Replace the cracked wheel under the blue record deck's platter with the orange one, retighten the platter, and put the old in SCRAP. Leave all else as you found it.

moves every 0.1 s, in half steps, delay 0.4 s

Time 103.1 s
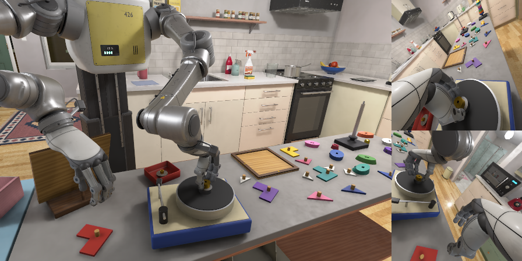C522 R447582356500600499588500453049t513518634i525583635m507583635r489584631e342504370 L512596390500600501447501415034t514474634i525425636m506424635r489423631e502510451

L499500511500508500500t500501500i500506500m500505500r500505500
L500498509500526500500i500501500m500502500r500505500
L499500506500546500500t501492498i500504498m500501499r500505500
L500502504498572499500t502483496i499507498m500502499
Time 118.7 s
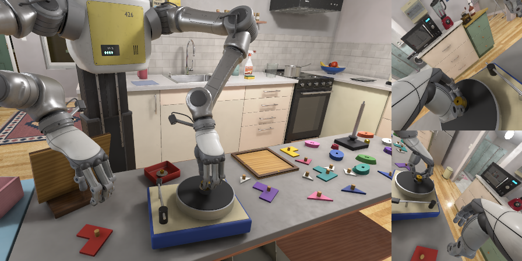C522 R448582356500600499588500453049t513518634i525583635m507583635r489584631e342504370 L511597390501600501475500597019t516468634i525433635m507432635r489437632e539490475

L500500500501606503500t502480494
L500500500501606503500t502480494
L499500502501596503500t502480494e420584435
L498500504502576501500t502480494e419592445
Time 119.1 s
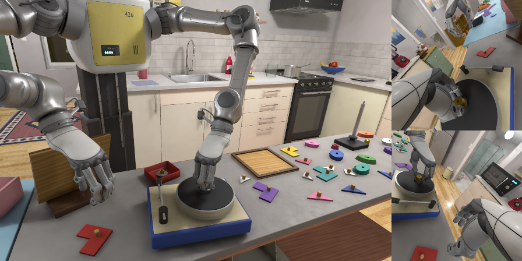C522 R447582356500600499588500453049t513518634i525583635m507583635r489584631e342504370 L511597390501600500552500585019t515468634i525434635m507432635r489437632e542489478

L497500505503550499500t502480494
L497500507502522501500t502480494i498508497e447560471
Lt502481494
L497500507500500500500t502481494
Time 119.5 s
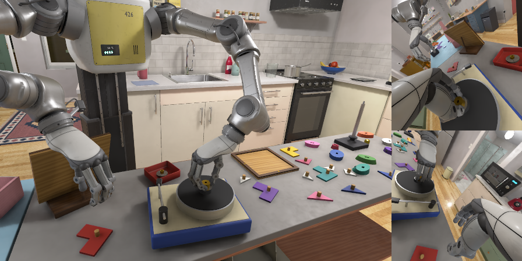C522 R447582356500600499588500453049t513518634i525583635m507583635r489584631e342504370 L512597390500600499597500526019t516467634i525433635m507432635r489437632e533498469

Lt502481494
L496500505500498500500t501488497i499505498m500503499
L496500505500496500500t500498500i500501500m500501500
Lt500501500i500499500m500499500r500499500
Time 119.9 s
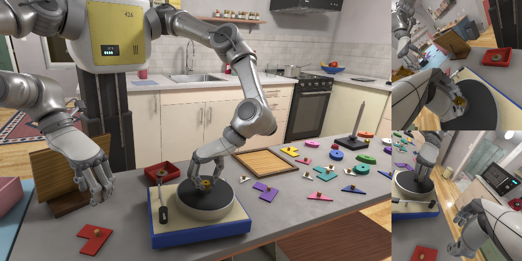C522 R447582356500600500588500453049t513518634i525583635m507583635r489584631e342504370 L512597390500600500599500510019t516467634i525433635m507432635r489437632e528504466

L496500505500494500500
L497500505500484500500t500500499i500499500m500498500r500498500
L500500504500468500500t500500499i500498500m500498500r500498500
L498500504499444502500t500502499i500496500m500496500r500495500
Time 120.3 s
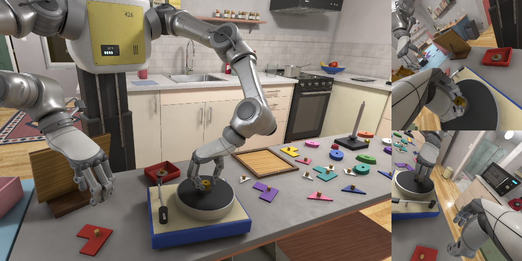C522 R447582356500600499588500453049t513518634i525583635m507583635r489584631e342504370 L512597390500600500599500510020t515468635i525432635m507431635r489437632e528504466

L498500504497418501500t499505500i500494500m500494500r500491500
L500500504498402499500t499505500r500490500
L500498504497394501500
L499496502497394501500t500501500
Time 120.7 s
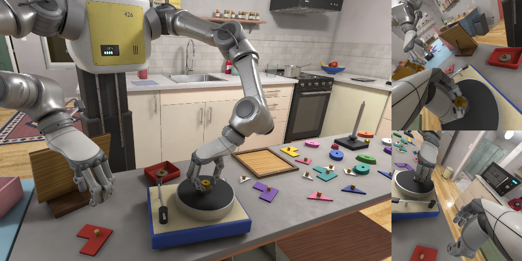C522 R447582355500600500588500453049t513518634i525583635m507583635r489584631e342504370 L512597390501600500597499523024t515471634i525431635m507430635r489435632e531502468

L499498502497394501500t500499500
L498500499498394499500t500498500
L500500500498394499500m500501500e450476437
L503500503498394499500e461516456
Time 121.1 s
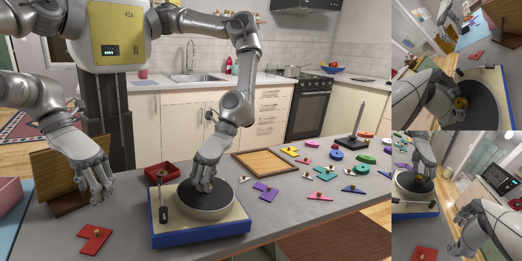C522 R447582356500600499588500453049t513518634i525583635m507583635r489584631e342504370 L511597390500600500552500586035t514476634i525425635m507424635r489424632e541494479

L503502508501394498500
L502504510501394498500
L499502506502394496500e427530434
L498502504503394499500
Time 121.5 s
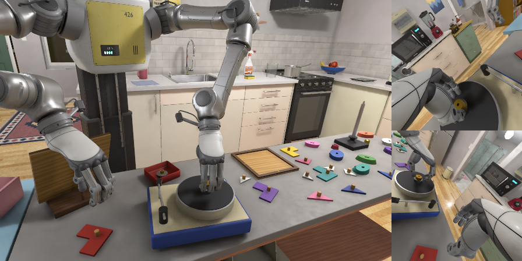C522 R447582355500600500588500453049t513518634i525583635m507583635r489584631e342504370 L511596388499600499474501597035t514476634i525425635m507424635r489424632e538484473

L498500504501394498500e418544438
L499500506501394498500
L497500505501394498500
L497500507503394499500e405566452
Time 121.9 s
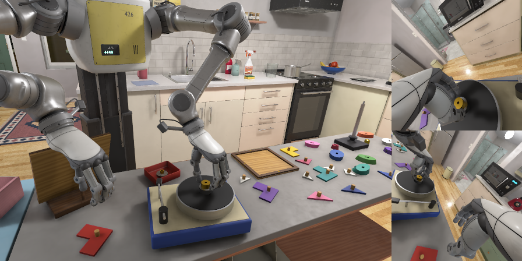C522 R448582356500600499588500453049t513518634i525583635m507583635r489584631e342504370 L512597389499600499413500549034t514475634i525425635m507425635r489424632e530489465

L498500508503394499500e396568454
L497498507500402500500e397572461
L495500511500422500500e403572475
L498500514502448501500e413560482
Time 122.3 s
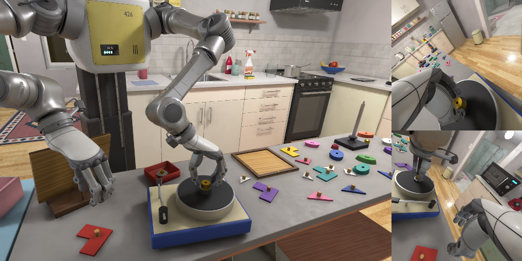C522 R447582356500600499588500453049t513518634i525583635m507583635r489584631e342504370 L512597389500600499404500471033t514474634i525425635m507425635r489424632e518497456

L500500515502476501500
hold
hold
hold
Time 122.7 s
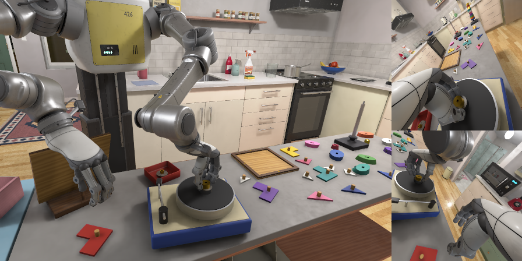C522 R447582355500600499588500453049t513518634i525583635m507583635r489584631e342504370 L512597389500600500442500418033t514474634i525425635m507425635r489424632e504508451

Lt500497500i500502500m500503500r500503500
L499498513498502499500t501495500i500505500m500505500r500506500
Lm500505500
L500498513500502500500t501496500i500505500m500505500r500506500
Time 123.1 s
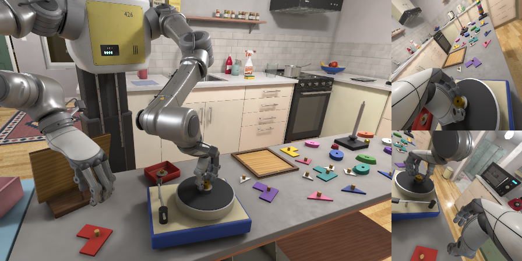C522 R447582356500600499588500453049t513518634i525583635m507583635r489584631e342504370 L512597389500600501447500415033t514474634i525425635m507425635r489424632e502510451

L499498513500504500500t501496500i500505500m500505500r500506500
L498498510500510500500t500499500i500505500m500506500r500506500
L501498507498526499500i500501500m500501500r500505500
L499498506498546499500t501492498i499504498m500503498
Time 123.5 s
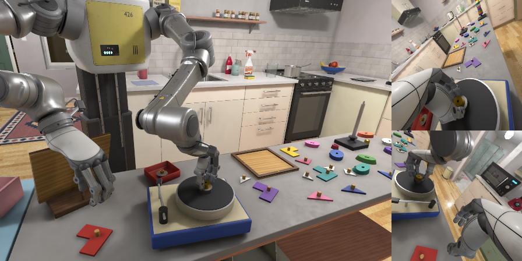C522 R447582356500600499588500453049t513518634i525583635m507583635r489584631e342504370 L512597390500600500446500416024t515470634i525429635m507429635r489429632e503510451

L500500504500574500500t501485495i499507497m500504497
L501500503500594500500t502481494i499510497m500506497e531474510
L501500503500602500500t501483495
L501498503500604500500t501483495m500507497e540466518
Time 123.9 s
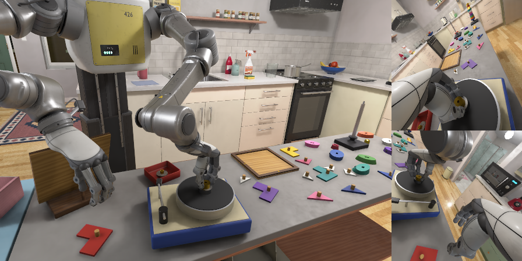C522 R447582356500600500588500453049t513518634i525583635m507583635r489584631e342504370 L512597390501600500434500425022t515470634i525431636m507431636r489436632e505509452

L502498501500606500500t501483495i498509497
L502500501500604500500t501483495m499507498e542474528
L502498501499604502500t501483495
L502498501499604502500t501483495e544482538
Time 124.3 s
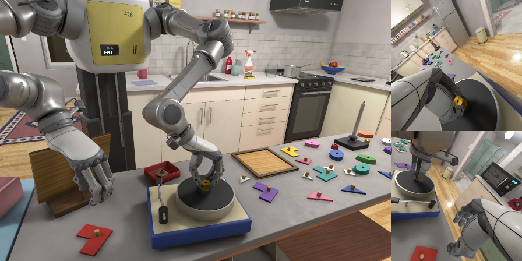C522 R447582356500600500588500453049t513518634i525583635m507583635r489584631e342504370 L512597390501600500401501486019t516467634i525432635m507431635r489437632e517501457

L502500501497604501500t501482495e537484535
L502500501497606501500t501482495
L502498501499606502500t501482495m501505498
L502500501501604503500t501481494
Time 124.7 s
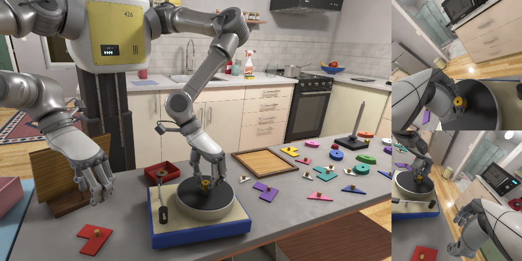C522 R447582356500600500588500453049t513518634i525583635m507583635r489584631e342504370 L512597389501600501421500561019t516468634i524433635m506432635r489437632e530492465

L502500501499604502500t501481494i499507498
L500500500499604502500t501481494
L500500500501604503500t501481494
L502500501501604503500t501481494e456546451
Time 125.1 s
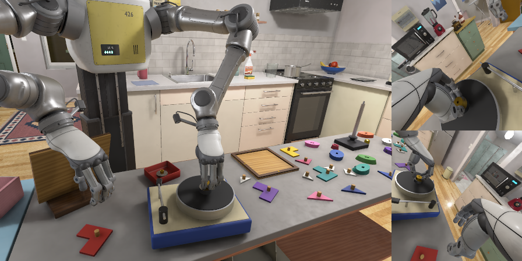C522 R448582356500600499588500453049t513518634i525583635m507583635r489584631e342504370 L511597390502600500490500599019t515469634i524434635m506433635r489437632e540489476

L502500501501604503500t501481494i500507498
L499500502501602503500t501482495
L497498505502584501500t500482495e419588436
L495498506502560501500t500483495i499509497m500503499
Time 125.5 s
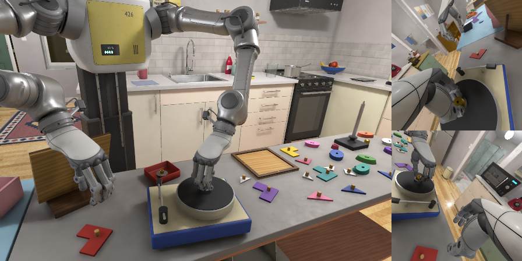C522 R447582356500600499588500453049t513518634i525583635m507583635r489584631e342504370 L511597390502600500564499577019t515469634i524434635m507433635r489437632e541490477

L496498509502530501500t500482495
L495498511502510501500t500483494i499511496
Lt500483494
Lt500483495
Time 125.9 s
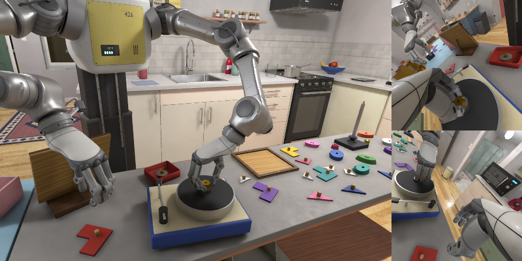C522 R447582355500600500588500453049t513518634i525583635m507583635r489584631e342504370 L512597390501600499597499524019t516468634i525432635m506434635r489437632e531500468

L497498512500500500500t500483495
Lt500483495
Lt500483495
Lt500483495
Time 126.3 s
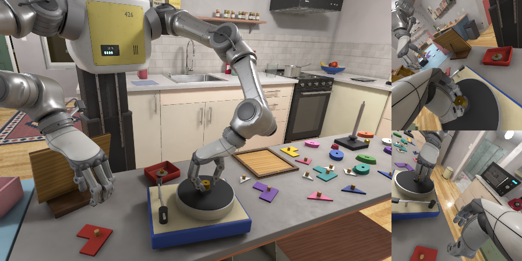C522 R447582355500600500588500453049t513518634i525583635m507583635r489584631e342504370 L512597389500600500599500510018t516467634i525432635m506435635r489437632e528504466

Lt500485496i499509498m500501500
L497498512500498500500t500494499i499504499
L497498512502496501500t500501500i500500499m500499500
L495498511502496501500i500499500r500499500e472540489
L495498511500494500500r500498500e479538493
L498500508500476500500t500499499i500498500m500499499
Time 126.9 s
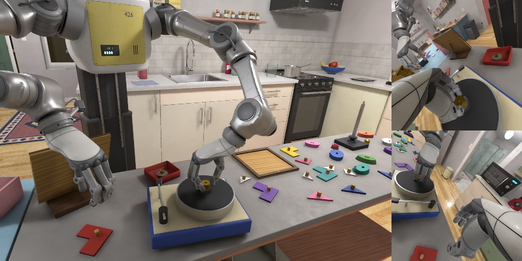C522 R447582355500600500588500453049t513518634i525583635m507583635r489584631e342504370 L512597389501600499599499510018t516467634i525431635m506435635r489437632e528504466

L499500506499454502500t500501500i500498500m500498500r500497500
L501500503497424501500t499504499i500494500m500492500r500493500
L501500503497398501500t499504500i500496501m500492501r500491500
L499498502497388501500t500503500i500497500r500491500
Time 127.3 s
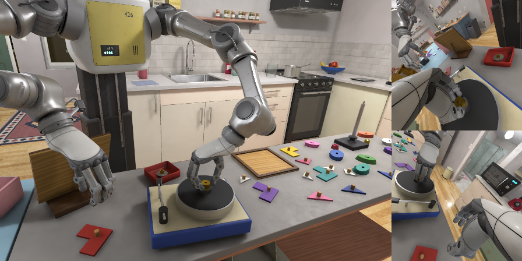C522 R447582356500600500588500453049t513518634i525583635m507583635r489584631e342504370 L511597390501600500599499515023t515471634i525430635m506433635r489436632e529504467

L499498502499386502500m501498500
L498498499497384501500
L499498497497384501500t500499500e460454444
L503498499497384501500e456480447
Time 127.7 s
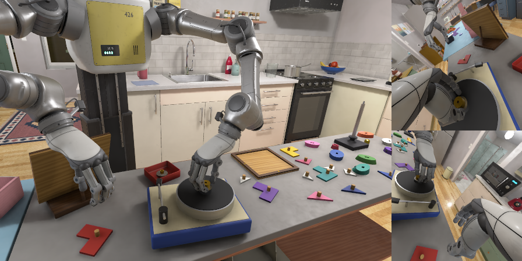C522 R448582356500600500588500453049t513518634i525583635m507583635r489584631e342504370 L511597390501600500572499569033t514474634i525425636m506425635r489428632e540498477

L506502505498384499500e461522456
L505504509501384498500e451536449
L504504511503384497500e433536434
L501502507502384496500e423536432
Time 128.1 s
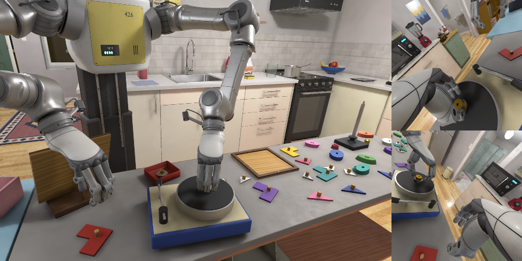C522 R447582355500600500588500453049t513518634i525583635m507583635r489584631e342504370 L511597389499600500505500600034t514475634i525425635m507424635r489424632e540485475

L497502505501386498500
L497500505501386498500e416554439
L501500507503384499500
L498500508503384499500e402566446
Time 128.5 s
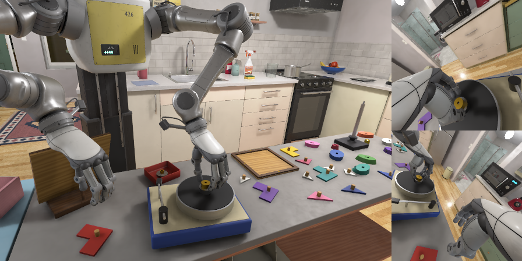C522 R448582356500600499588500453049t513518634i525583635m507583635r489584631e342504370 L512597389499600499420500560033t514474634i525425635m507424635r489424632e533489468

L498500510503386499500e397568455
L497500512503404499500e401562461
L496502514503428499500
L497500512500458500500
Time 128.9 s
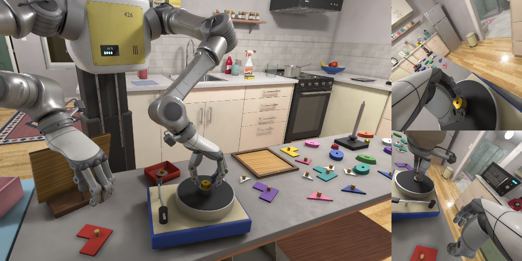C522 R447582355500600499588500453049t513518634i525583635m507583635r489584631e342504370 L512597389499600499402499479033t515474634i525425635m507424635r489424632e520497458

hold
hold
hold
Lr500502500
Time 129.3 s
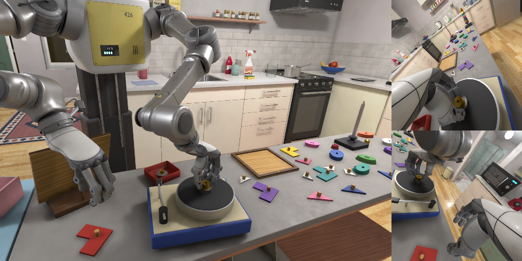C522 R447582355500600500588500453049t513518634i525583635m507583635r489584631e342504370 L512597390500600500435500424033t514474634i525425635m507424635r489424632e507506452

L499498506501502498500t501496500i500504500m500504500r500505500
L501498507r500506500
L501498507500504500500t501496500i500504500m500504500r500506500
Lt501497500i500504500m500505500r500506500
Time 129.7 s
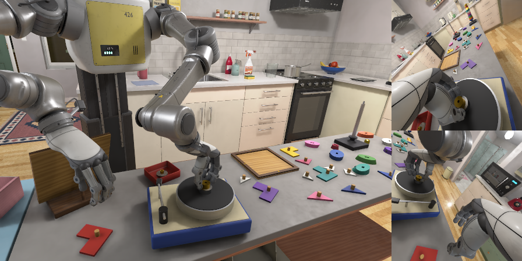C522 R447582356500600499588500453049t513518634i525583635m507583635r489584631e342504370 L512597390500600500437500423033t515474634i525425635m507424635r489424632e506507452

L500500509500508500500t500497500i500504500r500506500
L499500506500528500500t500497500i500504500m500505500r500506500
L500500504500552500500t500501500i500504500m500499500r500506500
L501500503498580499500t500497499i499502499m500501499r500501500e523478508
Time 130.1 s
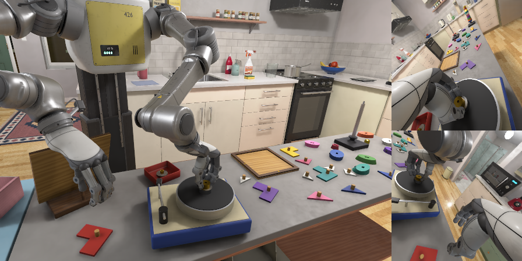C522 R447582355500600500588500453049t513518634i525583635m507583635r489584631e342504370 L512597390501600500435501424026t515470634i525429635m507428635r489430632e505507452

L501500503498604499500t501490497i499505498m500503498
L500500504500614500500t502482495i499507497m499506498e544462520
L499500506500614500500t502482495i499507498m499506498
L501500507500614500500t501483495m500506498
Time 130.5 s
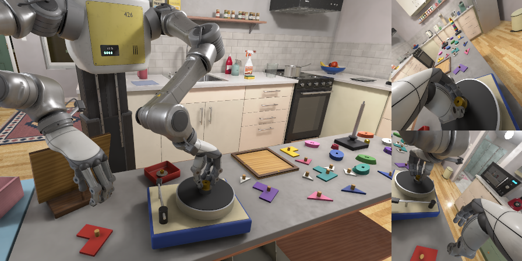C522 R447582356500600500588500453049t513518634i525583635m507583635r489584631e342504370 L512597389501600500416501446022t515470634i525432636m507430636r489438632e510505453

L503500508500616500500t501484496m500507498e551474539
L506500507499616502500t501485496
L507500508500610500500t500485496m500508497e544492542
L509500509500584500500t500485495i500503499e527498528
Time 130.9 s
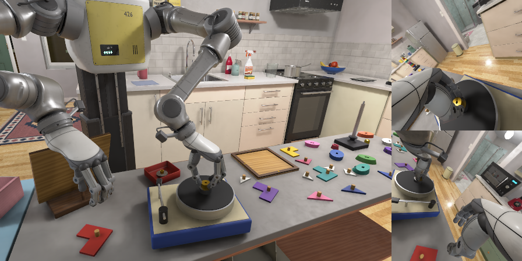C522 R447582355500600500588500453049t513518634i525583635m507583635r489584631e342504370 L511597389501600500404501528018t516467633i525435634m506431635r489436632e523494459

L512502508499556502500t501485495i499504498m501506497e513502515
R500500504 L502500501497474501500t501486496e475514473
Lt501487496m501507498
Lt501486496i500503500m500509498r500501500
